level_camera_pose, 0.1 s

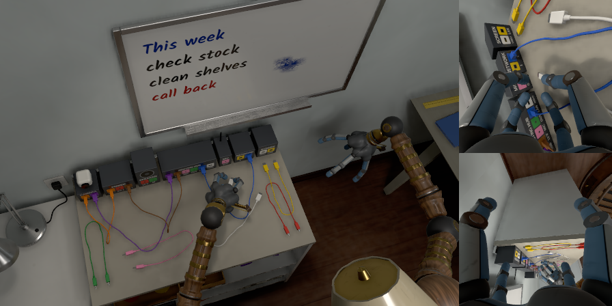R 532 1660 870, -50 86 -6, -52 -36 -77, 195, tips 0 -110 179, 109 0 179, 0 109 179, -109 0 179. L 68 1690 761, 24 62 75, 54 55 -63, 42, tips 0 30 179, 31 0 179, 0 -31 179, -31 0 179. Base. Camera 1755, 4 88 47, 100 -4 0
R633915467450586494448464423195t500500500i500500500m500500500r500500500 L517922440524562575554555437042t500500500i500500500m500500500r500500500 B500500500

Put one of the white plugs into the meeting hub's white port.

L517923441
